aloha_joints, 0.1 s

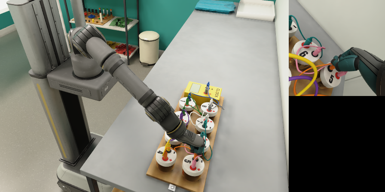R joints 50 61 33 68 -1 18 -41, 631 -245 99, 14 0 -99, 99 0 14, 0, tips 29 55 86, 17 35 53, 5 34 54. Torso joints 581. Base. Camera 659 -736 730, -30 71 -63, 92 38 -1
[0.872, 1.071, 0.582, 1.195, -0.026, 0.318, -0.716, 0.00, 0.029, 0.055, 0.086, 0.017, 0.035, 0.053, 0.005, 0.034, 0.054, 0.581, 0.000, 0.000, 0.000]

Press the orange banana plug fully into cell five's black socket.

[0.864, 1.139, 0.582, 1.167, -0.035, 0.285, -0.738, 0.00, 0.029, 0.055, 0.086, 0.017, 0.035, 0.054, 0.005, 0.034, 0.054, 0.581, 0.000, 0.000, 0.000]
